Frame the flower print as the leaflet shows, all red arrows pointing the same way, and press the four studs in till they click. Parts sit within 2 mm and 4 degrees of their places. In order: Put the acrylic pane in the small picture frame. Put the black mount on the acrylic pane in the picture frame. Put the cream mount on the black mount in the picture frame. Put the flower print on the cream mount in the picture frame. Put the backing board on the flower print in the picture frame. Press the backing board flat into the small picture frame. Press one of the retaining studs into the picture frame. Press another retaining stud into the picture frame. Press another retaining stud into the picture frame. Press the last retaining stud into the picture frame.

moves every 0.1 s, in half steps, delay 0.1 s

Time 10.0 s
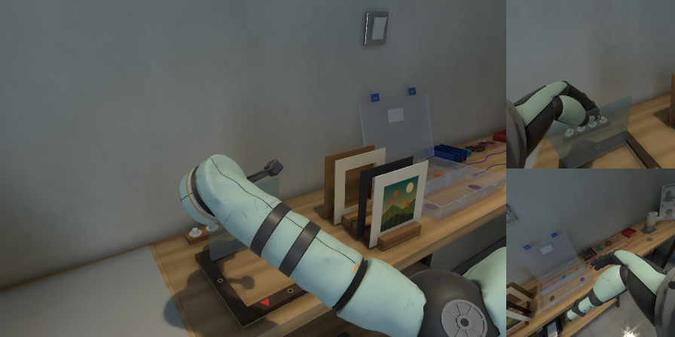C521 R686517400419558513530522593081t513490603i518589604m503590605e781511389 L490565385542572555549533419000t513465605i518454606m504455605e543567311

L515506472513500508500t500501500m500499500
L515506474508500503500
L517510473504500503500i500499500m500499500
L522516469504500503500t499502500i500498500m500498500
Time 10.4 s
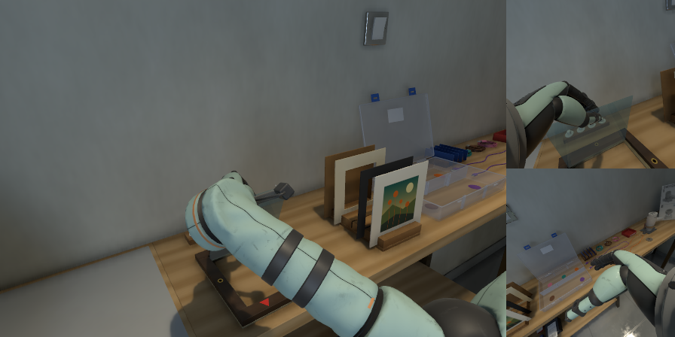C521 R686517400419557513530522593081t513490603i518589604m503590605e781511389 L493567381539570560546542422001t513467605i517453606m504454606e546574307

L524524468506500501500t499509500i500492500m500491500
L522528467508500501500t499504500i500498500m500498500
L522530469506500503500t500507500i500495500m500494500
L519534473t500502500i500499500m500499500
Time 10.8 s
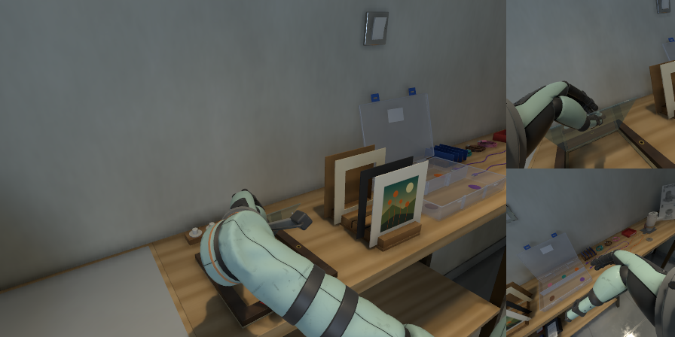C521 R686517400419558513530522593081t513490603i518589604m503590605e781511389 L498574373536568564546547424011t512472605i517449606m504449606e552582301

L516538476502500500500t500506500i500493500m499493500
L514540480t500501500i500498500m499499500
L511538484t500506500i500494500m500494500
L509536485t500510500i500490500m500490500
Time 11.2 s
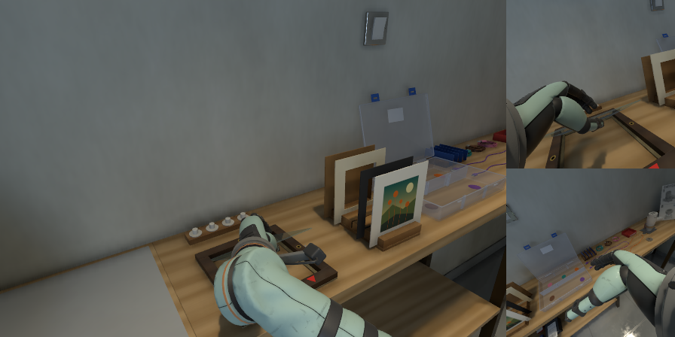C521 R686517400419558513530522593081t513490603i518589604m503590605e781511389 L501583369536567565546548425020t512477605i517444606m503444606e557589298

L508534489t501514499i500488499m500488499
L508530491t501513499i500492500m500492500
L505524493t500506500i500496500m500496500e509514508
L505518493498502500500t500501500e505510507
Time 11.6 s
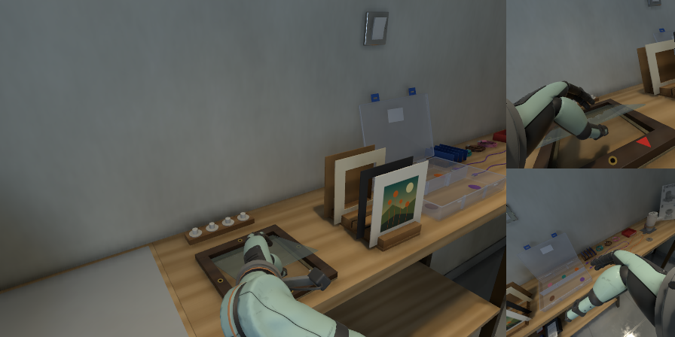C521 R686517400419558513530522593081t513490603i518589604m503590605e781511389 L502590367536567565546548425044t513489604i518433605m503433605e560592297

L505510493491502494500t500498500
L505502493482500489500
L506500491476500488500
L506500491478500488500
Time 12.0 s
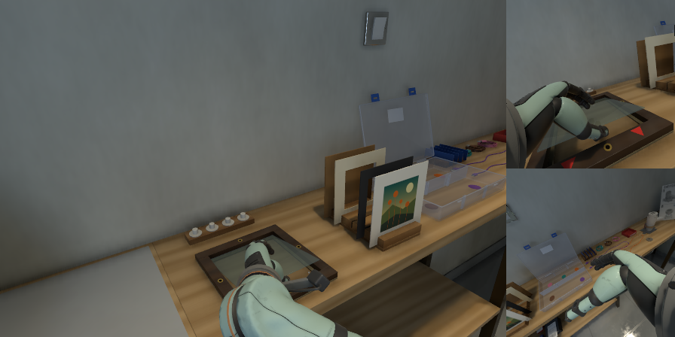C521 R686517400419558513530522593081t513490603i518589604m503590605e781511389 L503594365539570560547540422046t513491604i518432606m503432605e560592296

L506498489485500491500
L508498487491500494500
L511496486
L511496484
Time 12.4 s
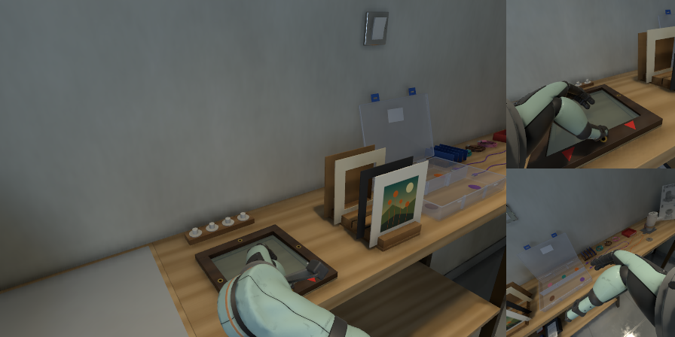C521 R686517400419558513530522593081t513490603i518589604m503590605e781511389 L504595363545574551550527417046t513490604i518432606m503432605e558587292

hold
hold
L502496498
hold
L504492501t500497500i500503500m500503500
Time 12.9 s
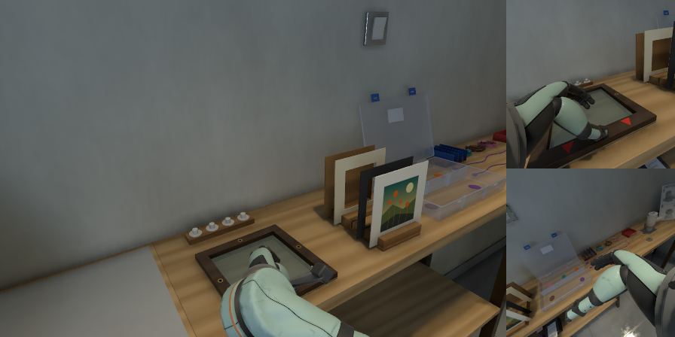C521 R686517400419558513530522593081t513490603i518589604m503590605e781511389 L505595361545574550550526417046t513490604i518432606m503432605e559588290

L516478513t500491500i500508500m500509500
L528464525498500500500t500488500i500512500m500512500
L542448536494502497500t500489500i500513500m500512500
L553436546492502497500t500490500i500506500m500506500
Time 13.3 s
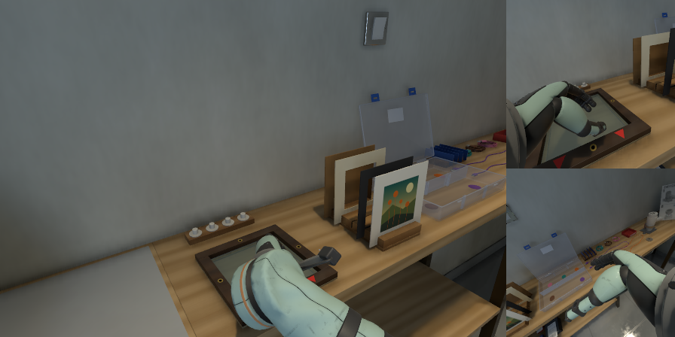C521 R686517400419558513530522593081t513490603i518589604m503590605e781511389 L509590365545574549550525417027t513481604i518441606m503441606e559587289

L557432548493502495500t500497500i500505500m500505500e484476499
L559430545495502495500t500497500
L560430543495502495500i500504499m500502499
L562430541493502495500t500494498i500506498m500503499
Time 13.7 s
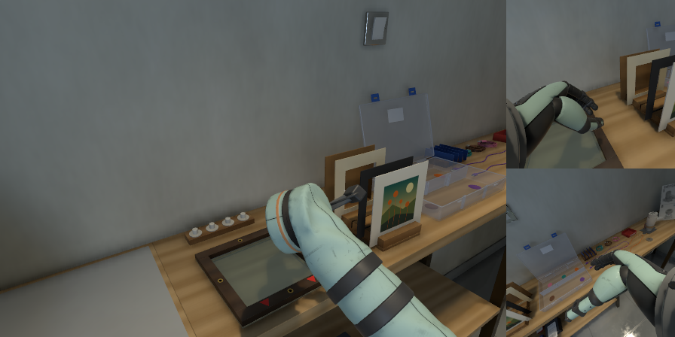C521 R686517400419558513530522593081t513490603i518589604m503590605e781511389 L522575376548576544549518415015t513475605i518448606m503448606e556581288

L564432540493502495500t500499500i500501500m500501500
L566432540493502495500t500499500i500498500
L566436540493502495500t500501501i500497501
L570440541491502494500m500499500e471444525
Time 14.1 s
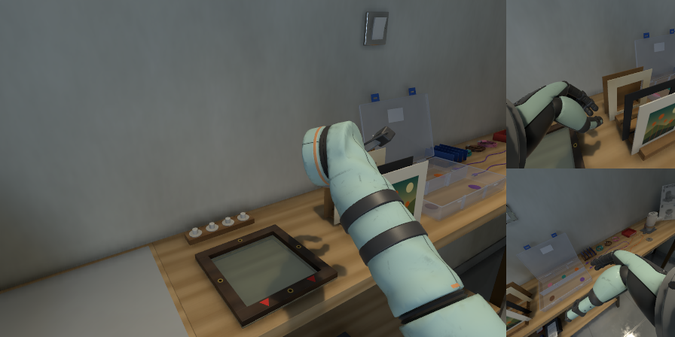C521 R686517400419558513530522593081t513490603i518589604m503590605e781511389 L535561385551577539549511413011t513473604i518449605m503449605e550569289

L576452544493502495500
L579466548495502495500
L579484550495502495500
L573500549494502497500
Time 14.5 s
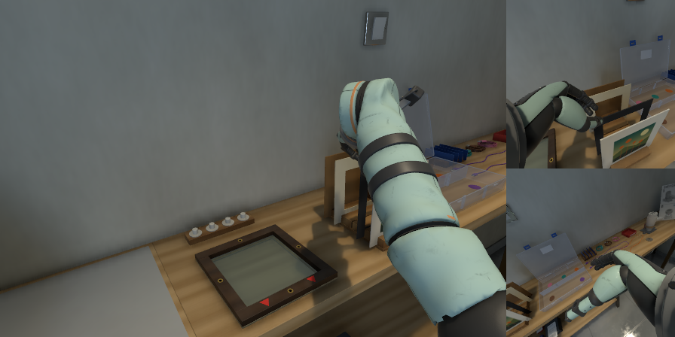C521 R686517400419558513531522593081t513490603i518589604m503590605e781511389 L552553395555577533548504412012t513473605i518448606m503448605e544558295

L558508539498502498500
L540508525500500498500
L520504512500500498500
hold
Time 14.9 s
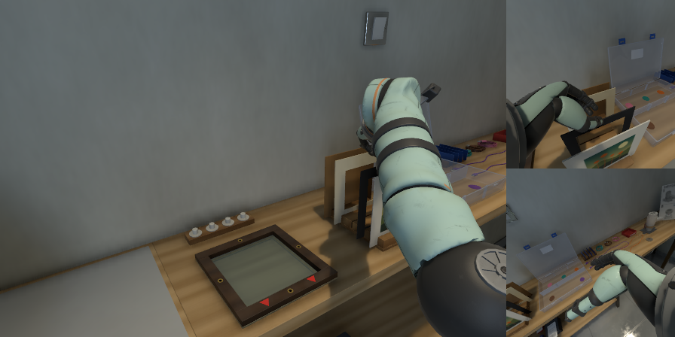C521 R686517400419558513530522593081t513490603i518589604m503590605e781511389 L562555403556577531547501412012t513473605i518448606m503448605e542551301

hold
hold
L508510501
L513522506
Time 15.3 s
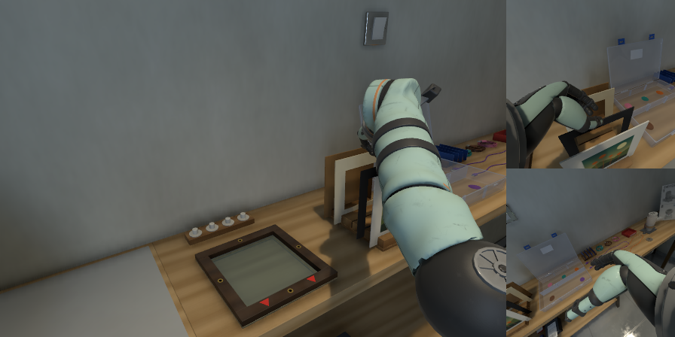C521 R686517400419558513530522593081t513490603i518589604m503590605e781511389 L563555403557577531547501412012t513473605i518448606m503448605e541551301

L513524504
L510522502
L506520499
L506518499
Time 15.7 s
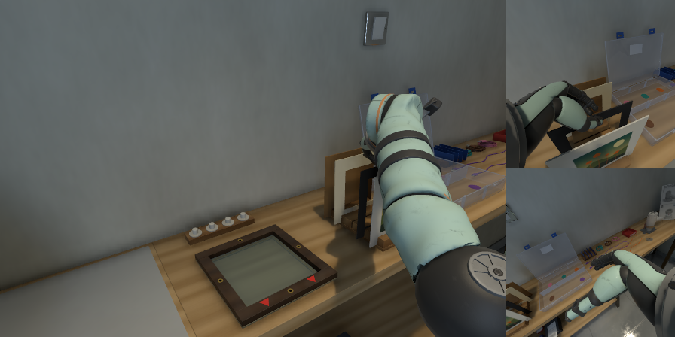C521 R686517400419558513530522593081t513490603i518589604m503590605e781511389 L565561405557576531547500412012t513473605i518448606m503448605e542553301

L504510499
hold
hold
Lt500494500i500506500m500505500
hold
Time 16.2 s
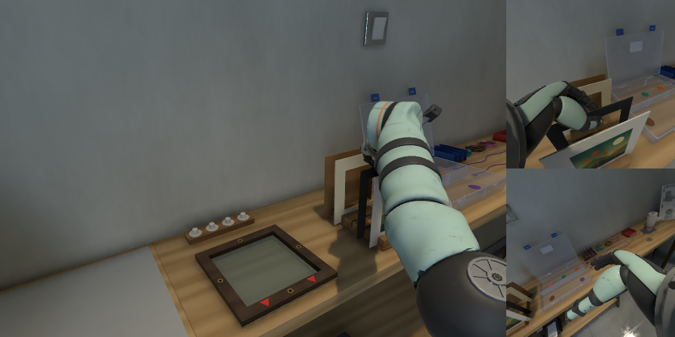C521 R686517400419558513530522593081t513490603i518589604m503590605e781511389 L566564405557576531547500412012t513473605i518448606m503448605e542554300

Lt500494500i500507500m500505500
Lt500494500i500506500m500505500
Lm500505500
Lt500496498i500504498m500501499
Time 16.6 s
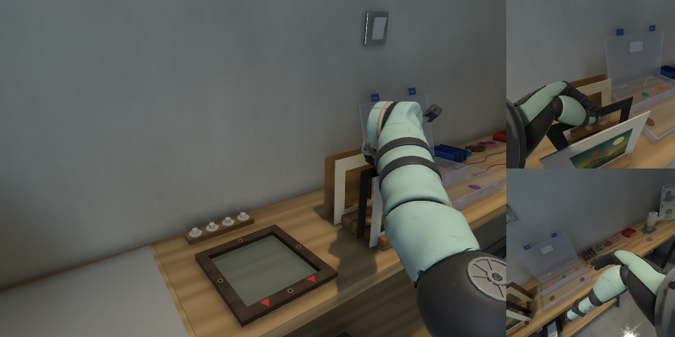C521 R686517400419558513530522593081t513490603i518589604m503590605e781511389 L566563405557576531547501412000t513467605i518455606m503455606e542554300

Lt501491496i499507497m500501498
Lt501485493i499508496m500502497
Lt501484493i499507496
Lm500502499
Lt502486495i500507497
Li500507497
hold
L502484498
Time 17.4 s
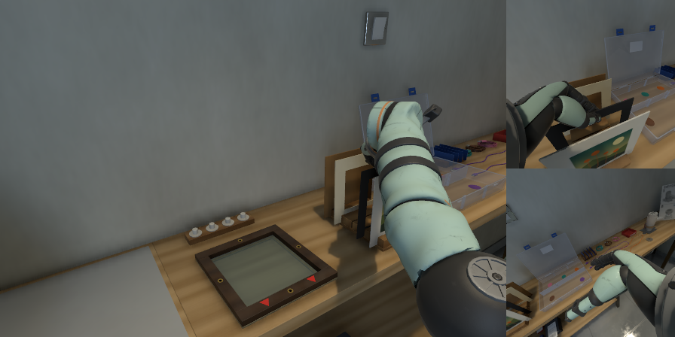C521 R686517400419558513530522593081t513490603i518589604m503590605e781511389 L566563405557576531547500412000t513467605i518458605m503456604e542554300

L502460498
L486450489
L456458474
L430472461
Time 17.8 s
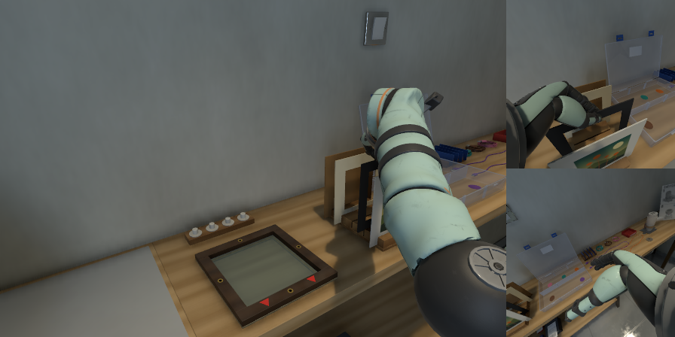C521 R686517400419557513530522593081t513490603i518589604m503590605e781511389 L564557404556577531547500412000t513467605i518458605m503456604e541551301

L413482454500498502500
L403490453503494505500
L400494458505490505500i499505497e508528487
L399498464509486508500
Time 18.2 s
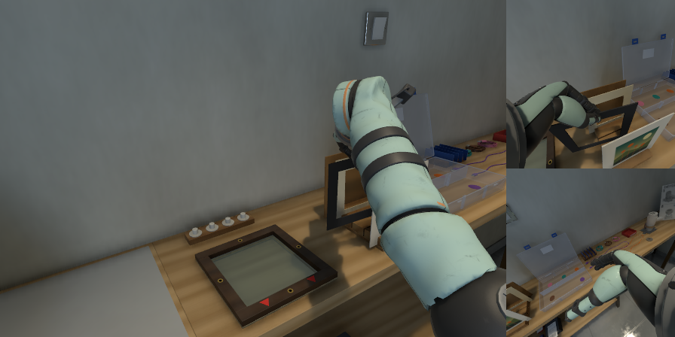C521 R686517400419557513530522593081t513490603i518589604m503590605e781511389 L549553396556577532548501412000t512467605i518459605m503455604e543556296

L398502470512482510500
L397506474512478510500
L399508474514478511500
L399510472512478510500
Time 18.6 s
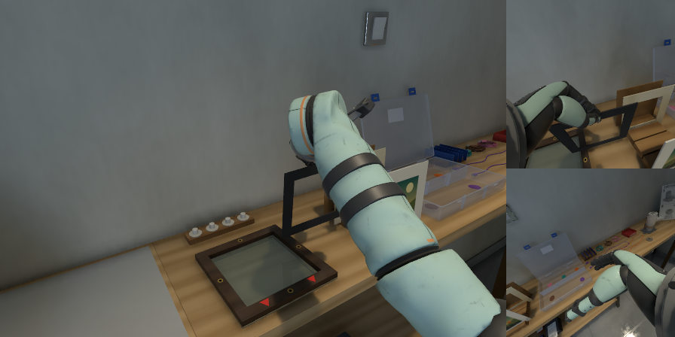C521 R686517400419558513530522593081t513490603i518589604m503590605e781511389 L523554389546576545559512420000t512467605i517459605m503455604e545562294

L399510472510480510500
L411510474508486510500
L433508478507490507500
L458504485503492505500
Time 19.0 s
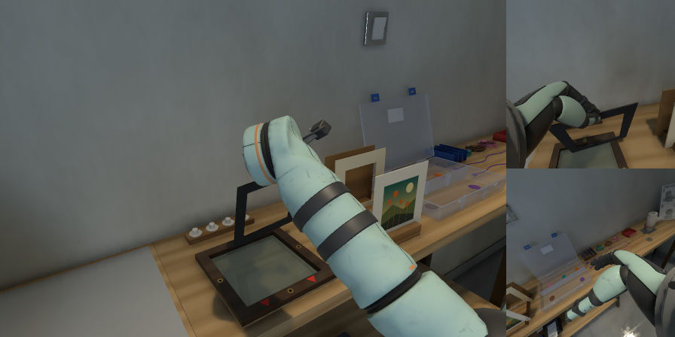C521 R686517400419558513530522593081t513490603i518589604m503590605e781511389 L501557383535575557567522430000t512467605i517459605m503455604e546566297

L483500493
Lt504485494i500505497
L502496498
hold
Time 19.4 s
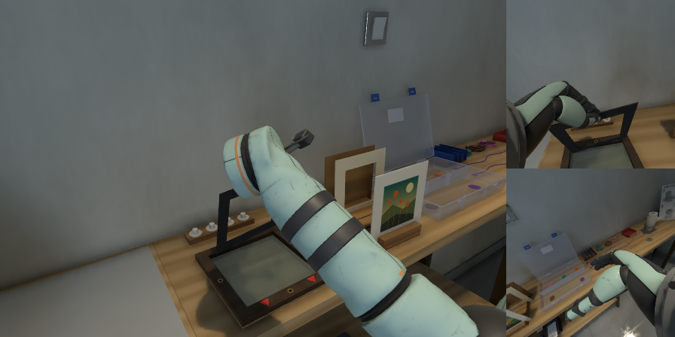C521 R686517400419558513530522593081t513490603i518589604m503590605e781511389 L495558382532574559569524432000t512467605i517459605m503455604e546567298

L505498495500494502500
L510502492498486502500e510516488
L512506488498480502500e514518478
L513508486497476504500e515514472
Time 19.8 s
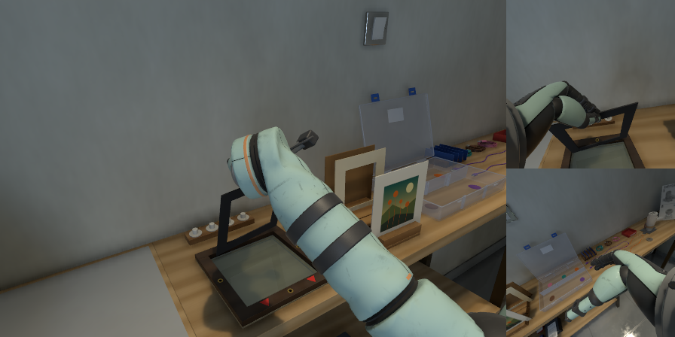C521 R686517400419558513530522593081t513490603i518589604m503590605e781511389 L496559381528575560573524436000t512467604i517459605m503455604e547568296

L512512488497482504500
L507516495
L498516502502506500500
L487508504502522500500i500504497m501504498
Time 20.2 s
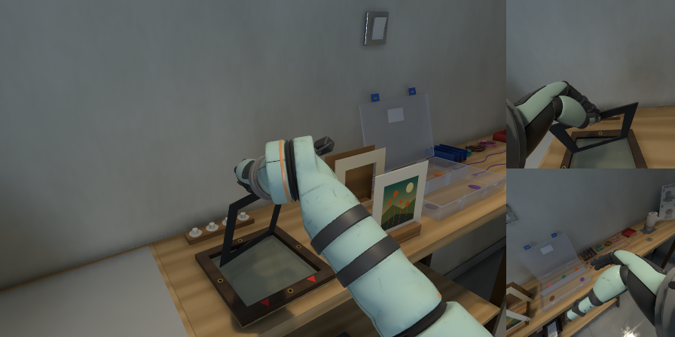C521 R686517400419557513530522593081t513490603i518589604m503590605e781511389 L498562379519577562580525445000t512467604i517459605m503455604e550572291

L483500505505532505500
L484500501509534508500
L491506492513526508500t501493498i500504499m500502499
L505512481516512511500t499501500i499502500m499500500
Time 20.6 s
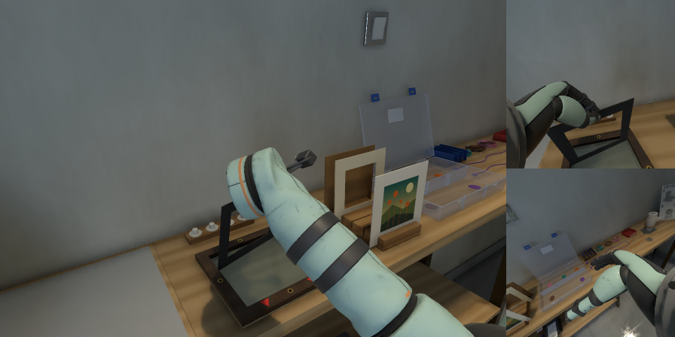C521 R686517400419557513530522593081t513490603i518589604m503590605e781511389 L494564380529575560566530431000t514465604i518455605m504456604e547572298

L511516473515504509500t498503500i499502500m499499500
L508514475511506506500t497503500i499501500m500498500
L510516477508510503500
L514522478504512503500t499501500i500499499m500498500
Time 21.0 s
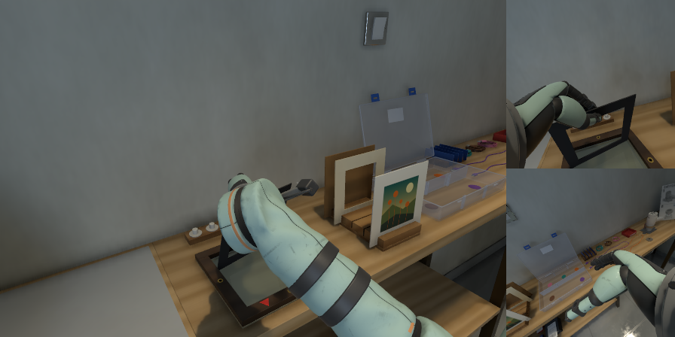C521 R686517400419558513530522593081t513490603i518589604m503590605e781511389 L495567376529570565558541430001t513468604i517455606m503454604e551579298

L516528478504514503500t500505500i500494499m500494500
L516532478506516503500t500512500i500486500m500488501
L516534480506514503500t500505500i500493500m500494501
L515534482504512503500t500507500i501492500m500492501
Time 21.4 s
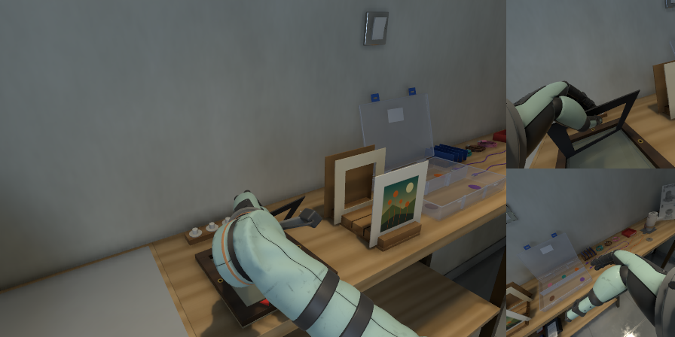C521 R686517400419558513530522593081t513490603i518589604m503590605e781511389 L498574372534568564550545426012t513473604i517450605m503448604e554583297

L513534482502508502500m500496500
L511534484t500509500i500491500m500491500
L508534487t500504500i500496500m500496500
L508532491500500500500t500508500i500493500m500492500
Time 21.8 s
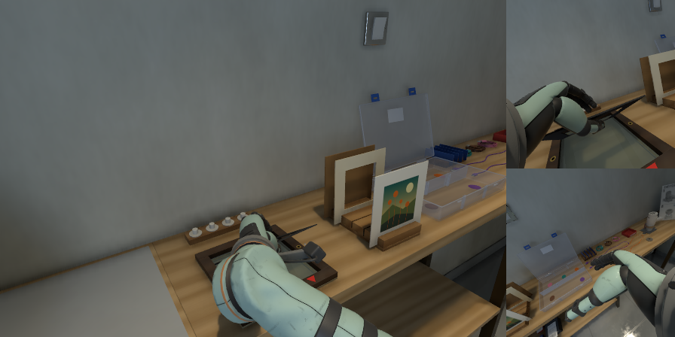C521 R686517400419558513530522593081t513490603i518589604m503590605e781511389 L501582368537568564545547424028t512481604i518441606m503440605e557588296

L506532491t500507500i500493500m500494500
L505528493m500496500
L505522495
L505518495
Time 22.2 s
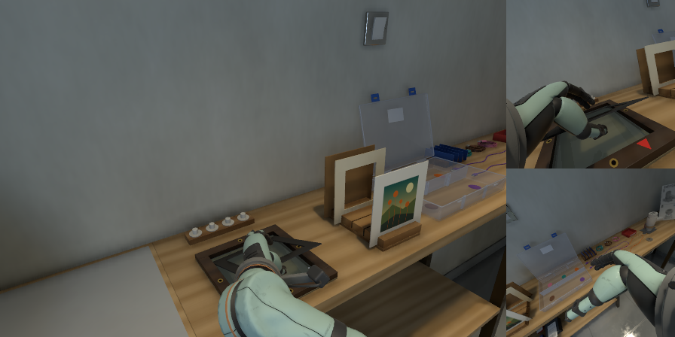C521 R686517400419558513530522593081t513490603i518589604m503590605e781511389 L502590367537568564545547424044t512489604i518433606m503432605e560591296

L505512495494500497500e501504504
L505506493485500491500
L505502493480500488500
L506500491478500486500
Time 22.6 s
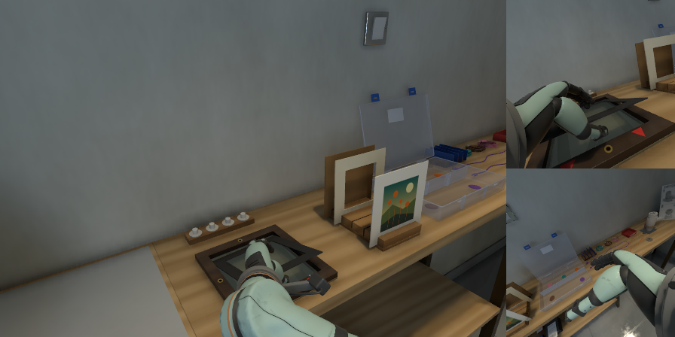C521 R686517400419558513530522593081t513490603i518589604m503590605e781511389 L503594366539570560546542422045t512490604i518432606m503432605e560591296

L506498489482500489500
L506498489487500494500
L508498487
L511496484498500500500
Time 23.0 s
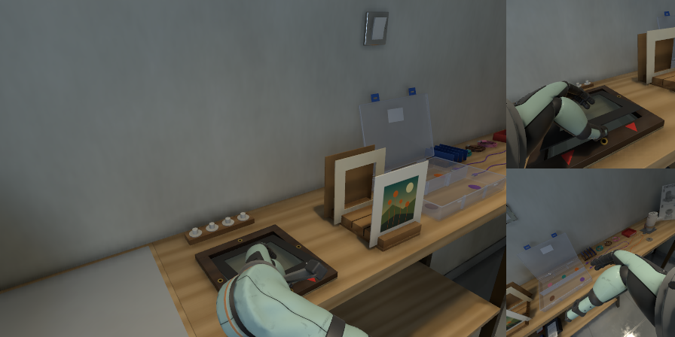C521 R686517400419558513530522593081t513490603i518589604m503590605e781511389 L504595364545574551549527417045t512490604i518432606m503432605e558587292

L511496486
L506496491
hold
hold
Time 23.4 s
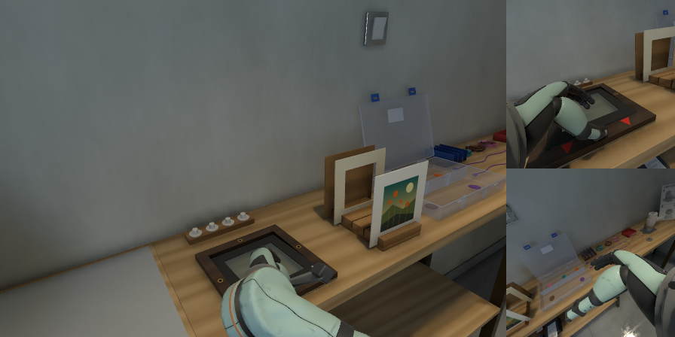C521 R686517400419558513530522593081t513490603i518589604m503590605e781511389 L505595361545574550549526417045t512490604i518432606m503432605e559587289

hold
L489494494
L476492488
L480498488
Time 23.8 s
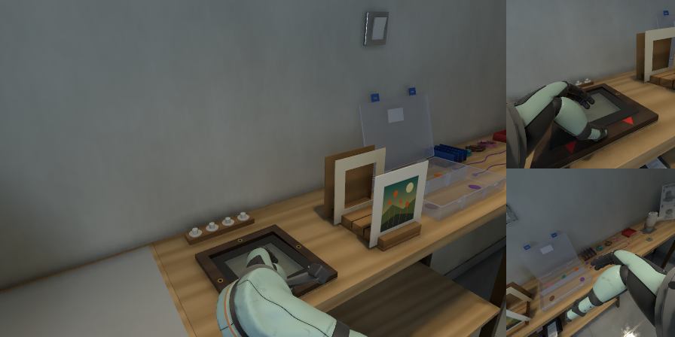C521 R686517400419558513530522593081t513490603i518589604m503590605e781511389 L503594360545574550549526417045t512490604i518432606m503432605e558586290

L489502494
L496502501
L497498508
L494498511t499499500
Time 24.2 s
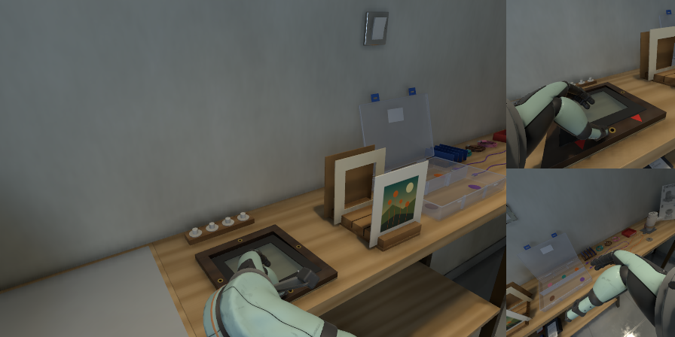C521 R686517400419557513530522593081t513490603i518589604m503590605e781511389 L501595360545574550549526417046t514490604i518432606m503432605e557584291

L494498511
L496498510
L499496506t498499500
L505492495t498498500
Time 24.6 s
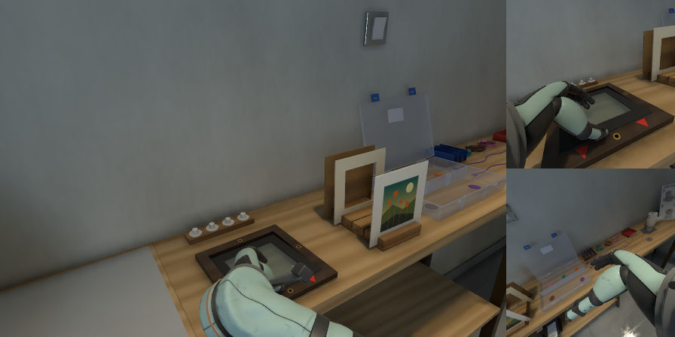C521 R686517400419558513530522593081t513490603i518589604m503590605e781511389 L499595362545574550549526417046t514490604i518432606m503432605e555584294

L511490484t499499500
L509490485
hold
hold
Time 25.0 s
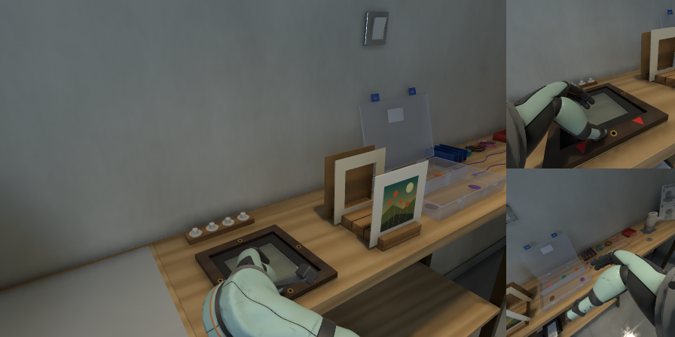C521 R686517400419558513530522593081t513490603i518589604m503590605e781511389 L500594360545574550549526417045t512489604i518432606m503432605e556584292

hold
L502496498
L504492501t500497500i500503500m500503500
L516476513498500500500t500492500i500508500m500508500
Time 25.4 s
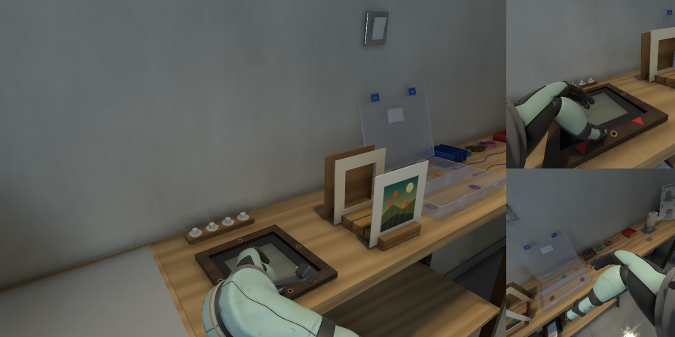C521 R686517400419558513530522593081t513490603i518589604m503590605e781511389 L500594360545574550549526417045t512489604i518432606m503432605e556584292

L530456526t500488500i500512500m500512500
L544440540496502497500t500489500i500513500m500512500
L552428552495502495500t500490500i500506500m500505500e488480500
L555426556495502495500t500497500i500505500m500505500
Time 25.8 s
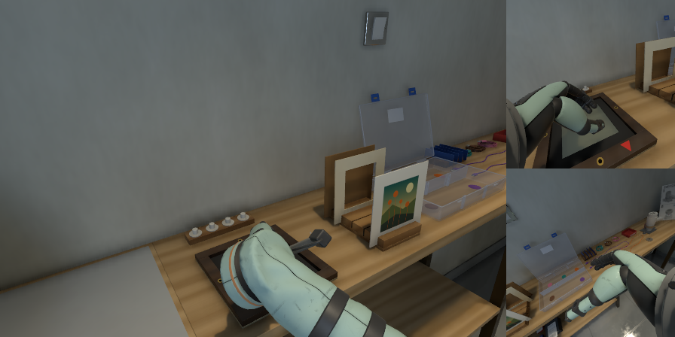C521 R686517400419558513530522593081t513490603i518589604m503590605e781511389 L507584367546575547549523416020t512477604i518445606m503445605e556582290

L556428561494502497500t500497500
L558432563494502497500t501499499i500504499m500502499
L558434565493502495500t501493498i500506498m500503499
L559436567493502495500t500499500i500501500m500501500
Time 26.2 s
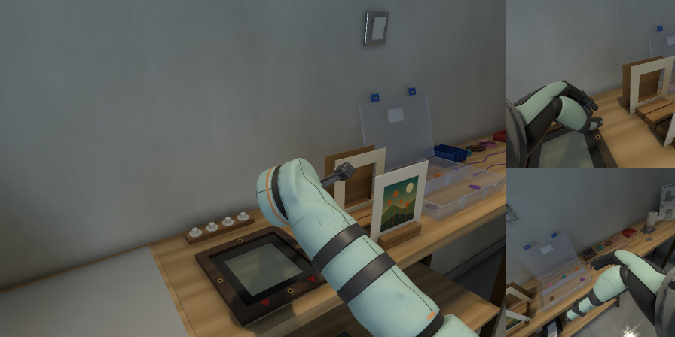C521 R686517400419558513530522593081t513490603i518589604m503590605e781511389 L520570381549576543549517414012t513473604i518449605m503448605e551574291

L559440569493500495500i500498501
L559442571493500495500i500497501
L560444573493502495500
L564452574493502495500
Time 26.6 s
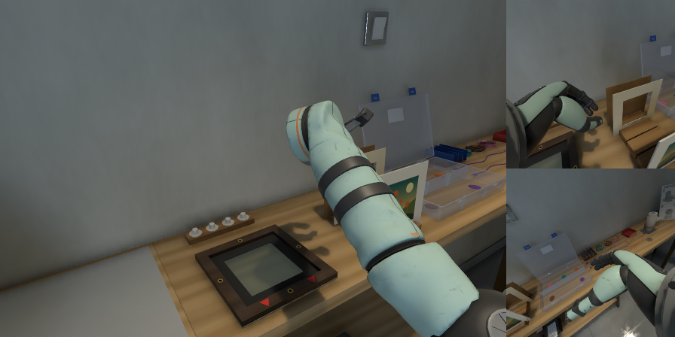C521 R686517400419558513531522593081t513490603i518589604m503590605e781511389 L532557397552577537548509413012t513473604i518448606m503449605e544562298

L567464573493502495500
L571482569495502495500
L570500563496500497500
L558510549496500497500
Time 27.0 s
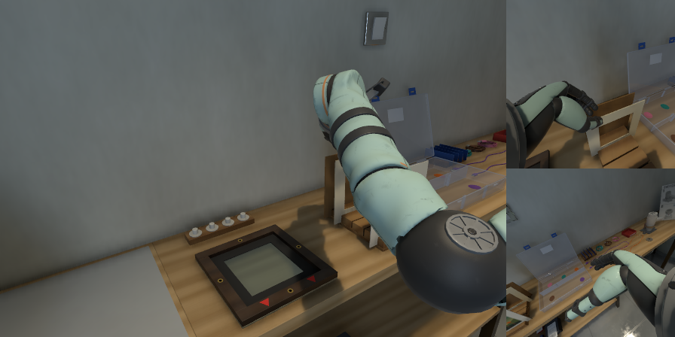C521 R686517400419558513531522593081t513490603i518589604m503590605e781511389 L547552413556577531547502412012t513473604i518448606m503449605e540548308

L543514532e496482526
L522508514
L506500501
hold
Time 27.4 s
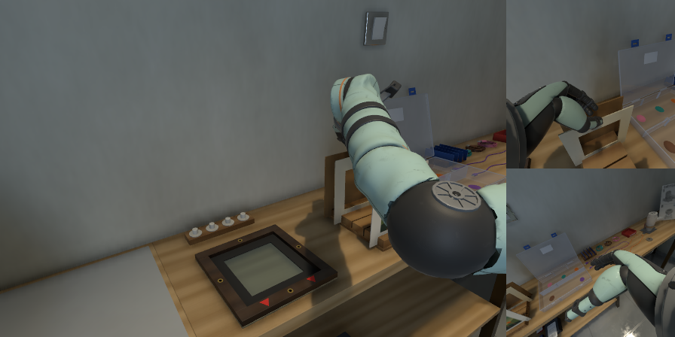C521 R686517400419558513530522593081t513490603i518589604m503590605e781511389 L554555419557577530547500412012t513473604i518448606m503449605e539543314

hold
L508508503
L510520510500498500500
L511522508
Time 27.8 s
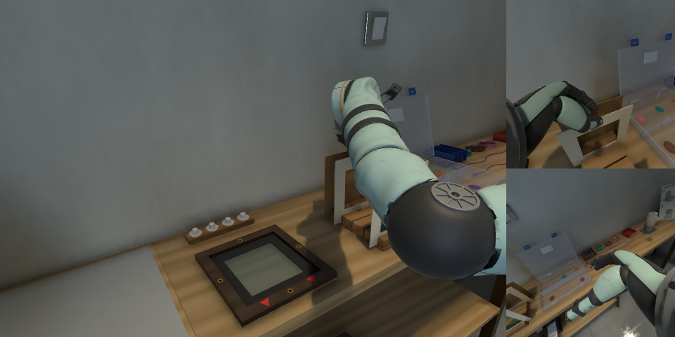C521 R686517400419558513530522593081t513490603i518589604m503590605e781511389 L555557420557577531547500412012t513473604i518448606m503449605e539543314

L510522502
L506522499
L506518499
hold
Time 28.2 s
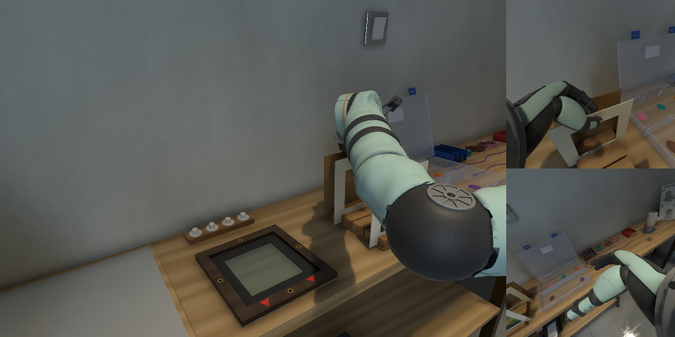C521 R686517400419558513530522593081t513490603i518589604m503590605e781511389 L557562421556576531548500412012t513473604i518448606m503449605e539544314

L502502498m500498500
Lm500498501
Lt500497500i500504500m500501501
Lt500495500i500506500m500504501
Li500506500m500505500
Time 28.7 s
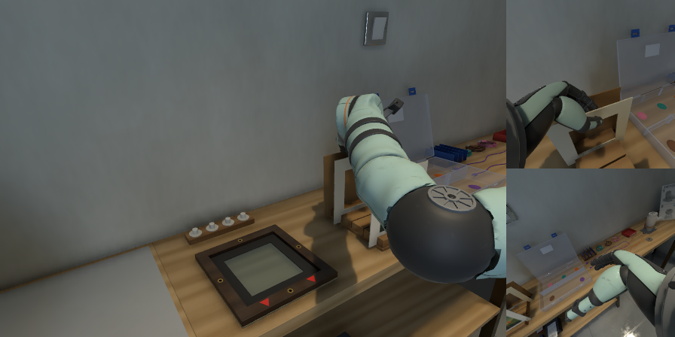C521 R686517400419557513530522593081t513490603i518589604m503590605e781511389 L557563421556577531548501412011t513472604i518449606m504450605e539544314

Lt500496500i500507499m500506499
Lt500496500m500505499
Lt500497500
Lt500495498i500503499m500500499
